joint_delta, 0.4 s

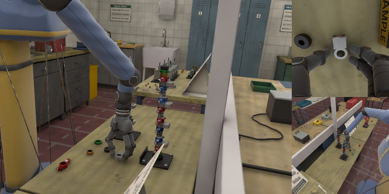R joints 69 60 -117 93 -52 -18 157, 567 -555 27, -5 -13 -99, 82 -57 4, 44, tips 0 -34 177, 15 33 178, -15 32 178. Torso joints 907. Base. Camera 650 -1614 602, 2 96 -28, 100 -1 6

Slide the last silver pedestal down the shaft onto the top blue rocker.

R500501500500501499500474t500514500i500486500m500488500 B500500500
